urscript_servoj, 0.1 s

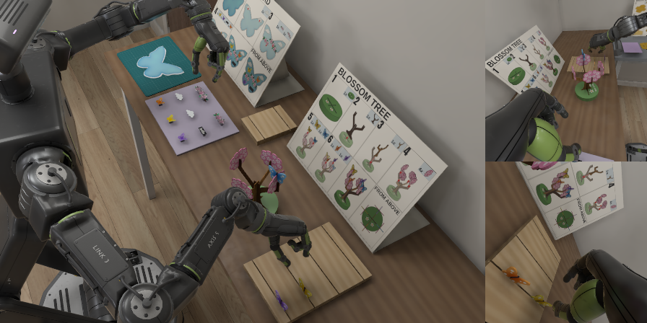R joints 67 69 -77 115 27 -72 38, 516 -391 110, 15 -53 -83, 99 14 8, 20, tips 15 23 124, 15 71 125, 6 44 74, -10 41 66, -22 38 60. L joints 67 43 -42 94 101 -87 8, 463 134 253, -37 -29 -88, -65 76 3, 29, tips 15 -17 124, 15 -77 126, 6 -43 74, -10 -40 66, -21 -39 59. Torso joints 443. Base. Camera 207 -916 1144, 21 62 -76, 94 -33 0
servoj([1.1619, 1.1993, -1.3466, 1.9993, 0.4720, -1.2573, 0.6643]) # right
rq_move(203) # right
set_thumb([0.015, 0.023, 0.124]) # right
set_index([0.015, 0.071, 0.125]) # right
set_middle([0.006, 0.044, 0.074]) # right
set_ring([-0.010, 0.041, 0.066]) # right
set_little([-0.022, 0.038, 0.060]) # right
servoj([1.1761, 0.7452, -0.7317, 1.6463, 1.7648, -1.5220, 0.1385]) # left
rq_move(179) # left
set_thumb([0.015, -0.017, 0.124]) # left
set_index([0.015, -0.077, 0.126]) # left
set_middle([0.006, -0.043, 0.074]) # left
set_ring([-0.010, -0.040, 0.066]) # left
set_little([-0.021, -0.039, 0.059]) # left
set_torso([0.443])
set_base([0.000, 0.000, 0.0000])

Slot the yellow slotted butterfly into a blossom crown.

servoj([1.1062, 1.2012, -1.3590, 1.9582, 0.4186, -1.2043, 0.7139]) # right
rq_move(205) # right
set_thumb([0.015, 0.023, 0.125]) # right
set_index([0.016, 0.071, 0.126]) # right
set_middle([0.006, 0.044, 0.075]) # right
set_little([-0.021, 0.039, 0.060]) # right
servoj([1.1761, 0.7458, -0.7314, 1.6478, 1.7653, -1.5221, 0.1391]) # left
rq_move(178) # left
set_base([0.000, 0.000, -0.0001])
